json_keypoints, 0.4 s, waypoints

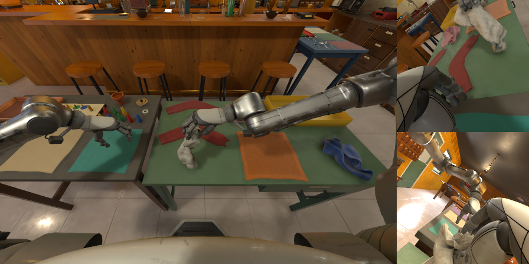R 441 27 1001, -5 53 -85, -8 84 53, 6, tips 17 42 133, 25 63 134, 6 66 135, -11 61 131. L 461 343 940, 0 0 -100, -50 87 0, 69, tips 12 -8 134, 25 -94 135, 7 -93 135, -11 -94 131. Base. Head 0 50. Camera 130 2 1397, 64 0 -77, 0 -100 0
{"right": {"points": [447.2, -36.2, 1102.5, 442.0, 16.7, 994.2, 440.0, 38.3, 1007.9], "thumb": [17.3, 42.5, 133.1], "index": [24.7, 62.9, 134.5], "middle": [6.1, 65.9, 135.3], "ring": [-11.5, 61.1, 131.3]}, "left": {"points": [460.7, 342.9, 1059.8, 438.9, 381.9, 939.9, 483.2, 304.4, 939.8], "thumb": [11.6, -8.1, 134.1], "index": [25.0, -93.7, 135.5], "middle": [6.6, -93.4, 135.4], "ring": [-11.5, -94.2, 131.4]}, "base": [0.0, 0.0, 0.000], "head": [-0.002, 0.871]}

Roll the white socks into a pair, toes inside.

{"right": {"points": [447.1, -57.4, 1079.0, 442.0, -9.0, 968.9, 440.2, 8.5, 978.5], "thumb": [17.4, 46.1, 132.0], "index": [24.5, 61.0, 133.9], "middle": [6.1, 64.9, 134.9], "ring": [-11.5, 60.8, 131.3]}, "left": {"points": [460.5, 342.8, 1059.9, 438.8, 381.8, 939.9, 483.1, 304.3, 939.9], "thumb": [11.4, -7.7, 134.0], "index": [25.0, -94.1, 135.5], "middle": [6.5, -93.3, 135.5], "ring": [-11.4, -94.7, 131.3]}, "base": [0.0, -0.2, 0.000]}
